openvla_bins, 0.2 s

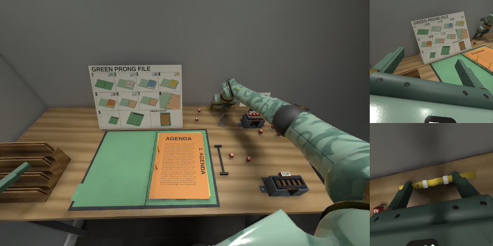R 205 -97 836, 0 25 97, 100 -3 1, 86. L -453 83 356, 33 -63 71, 88 48 2, 110. Base. Head -22 46. Camera 546, 0 -70 -72

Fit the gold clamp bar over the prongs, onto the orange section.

128 128 128 128 128 128 199 128 128 128 128 128 128 255 128 128 128 128 128
